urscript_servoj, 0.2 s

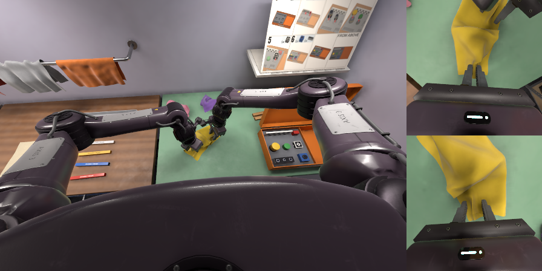R joints 75 26 -111 77 -55 1 32, 482 -99 15, -6 16 -99, 94 34 0, 34. L joints 65 24 -94 100 -70 -30 118, 402 14 67, 13 -11 -99, -67 -75 0, 9. Torso joints 797. Base. Head -6 62. Camera 121 -7 709, 47 -5 -88, -10 -99 0
servoj([1.3111, 0.4461, -1.9361, 1.3429, -0.9586, 0.0171, 0.5595]) # right
rq_move(176) # right
servoj([1.1383, 0.4198, -1.6454, 1.7444, -1.2181, -0.5242, 2.0641]) # left
rq_move(235) # left
set_torso([0.797])
set_base([0.000, 0.000, 0.0000])
set_head([-0.1006, 1.0790])

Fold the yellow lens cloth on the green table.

servoj([1.3104, 0.4456, -1.9364, 1.3414, -0.9581, 0.0173, 0.5592]) # right
rq_move(195) # right
rq_move(245) # left
